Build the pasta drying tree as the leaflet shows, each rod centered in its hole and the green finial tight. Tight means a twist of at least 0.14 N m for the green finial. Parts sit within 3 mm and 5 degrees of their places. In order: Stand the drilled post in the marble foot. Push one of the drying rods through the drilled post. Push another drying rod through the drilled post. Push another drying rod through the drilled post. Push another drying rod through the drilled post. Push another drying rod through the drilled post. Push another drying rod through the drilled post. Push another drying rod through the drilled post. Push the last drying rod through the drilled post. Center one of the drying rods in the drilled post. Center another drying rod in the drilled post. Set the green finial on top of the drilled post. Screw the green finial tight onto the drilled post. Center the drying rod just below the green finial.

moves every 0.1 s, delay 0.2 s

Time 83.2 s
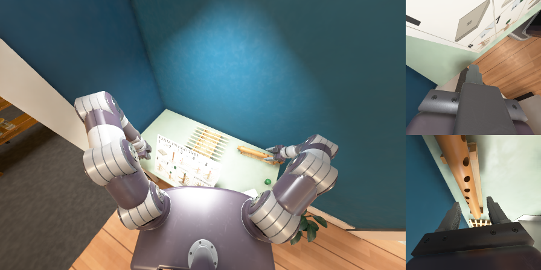C556 R605716351459586532462516409060e600610304 L413694337500600500516500401000e423571316

R487519514501499500500
R487520513
R489519510
R492516506
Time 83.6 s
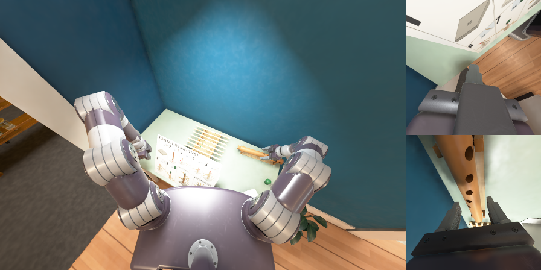C556 R601723356459585531463516408060e598616307 L413694337500600500516500401000e423571316

R494510503
R498503501
hold
hold
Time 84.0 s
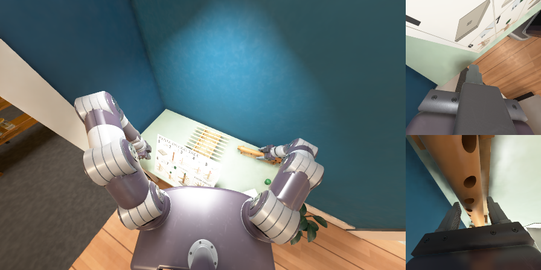C556 R598729359459585532463516408060e596623309 L413694337500600500516500401000e423571316

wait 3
R500499499
hold
hold
R500499499500500500460
R500499499500500500460
R500499499500500500460
R500500500500500500490
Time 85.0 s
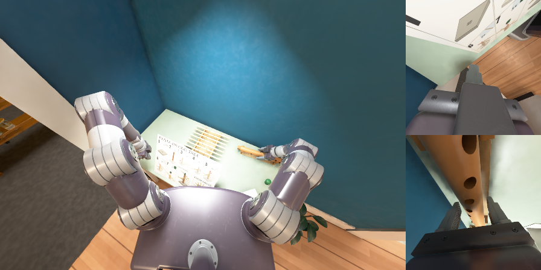C556 R598729359459585532463516409055e596624309 L413694337500600500516500401000e423571316

R500499500500500500490
R499490500500500500490
R499480499
R500470499
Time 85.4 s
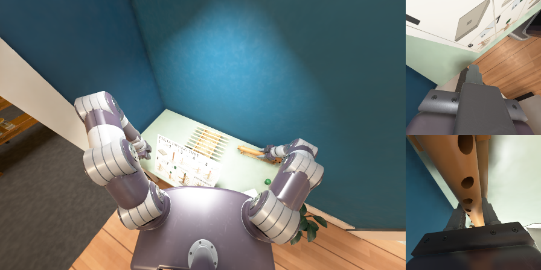C556 R598729359459586532463516408038e596624309 L413694337500600500516500401000e423571316

R499466498
R499468498
R500476499
R500486500
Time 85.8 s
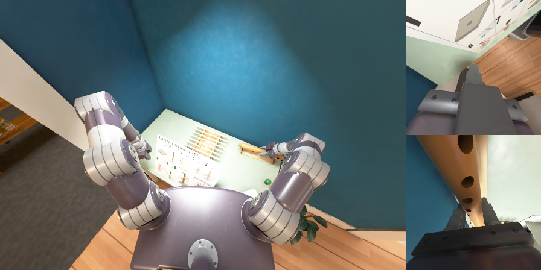C556 R598720359459586532463516409038e595612309 L413694337500600500516500401000e423571316

hold
hold
hold
hold
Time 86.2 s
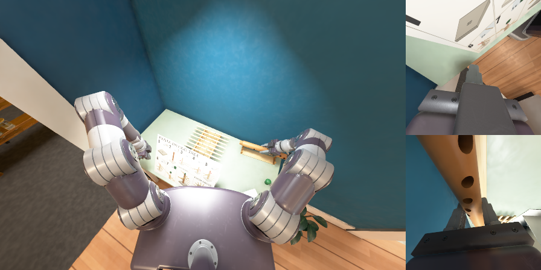C556 R598712359459586531463516408038e595606309 L413694337500600500516500401000e423571316

B496501495
B489503485
B481505474
B473507464
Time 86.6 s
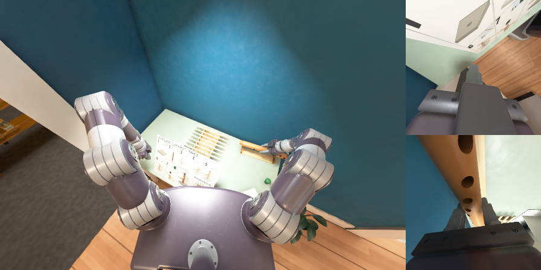C556 R598712358459586531463516408038e595607309 L413694337500600500516500401000e423571315

B466509455
B460511447
B455513440
B450515433
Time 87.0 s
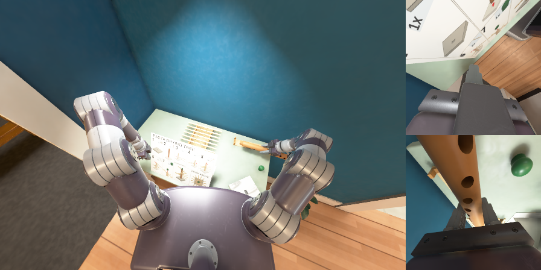C556 R598712358459586531463516408038e595606308 L413694336500600500516500401000e423571315

B447516429
B444518425
B444518424
B443518423
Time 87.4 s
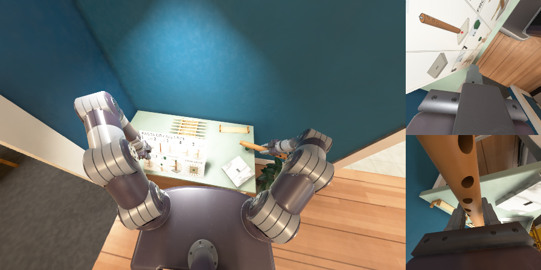C556 R598712359459585531463516408038e594606314 L413694337500600500516500401000e422571316

B444517424
B446517426
B449516431
B453514437
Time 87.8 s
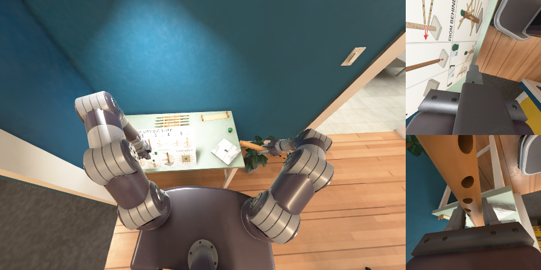C556 R598712359459585532463516408038e594607315 L413694337500600500516500401000e422571317

B458512443
B463511449
B469509459
B476506468
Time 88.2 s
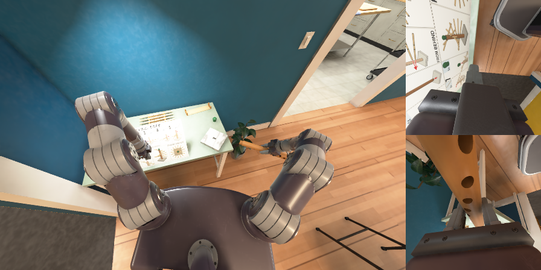C556 R598712360459585532463516409038e594607313 L413694338500600500516500401000e423571318

B485504479
B492502490
hold
hold
